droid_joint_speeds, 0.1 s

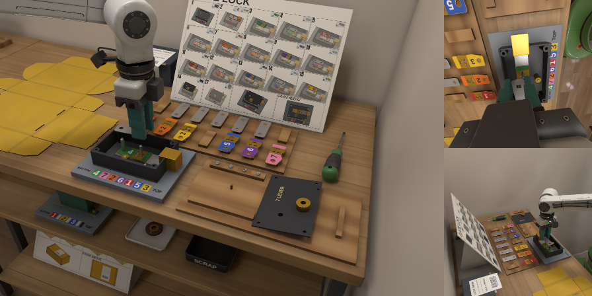R joints -76 67 112 107 -61 -77 43, 672 97 939, 0 0 -100, -99 -14 0, 25. Torso joints 609. Base. Camera 155 -299 1368, 74 31 -60, 41 -91 4

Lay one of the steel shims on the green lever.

[-0.01, -0.08, 0.10, -0.11, 0.05, 0.10, 0.10, 1.00, 0.000, 0.000, 0.000, 0.00]
